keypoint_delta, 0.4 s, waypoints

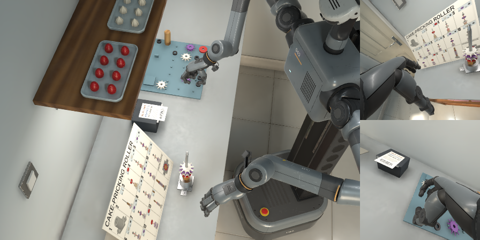R 78 1547 1236, -1 97 -24, -97 5 25, 17, tips 17 23 108, 26 69 109, 6 44 75, -13 40 67. L 150 1389 600, -1 100 0, 96 1 28, 96, tips 17 13 122, 29 -106 123, 6 -107 125, -18 -107 121. Base. Camera 2437, 1 83 56, 100 -1 0

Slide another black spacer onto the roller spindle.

R526536561504500500496500504t500500500i500500500m500500500r500500500 L499500500502500500502501500 B500500500
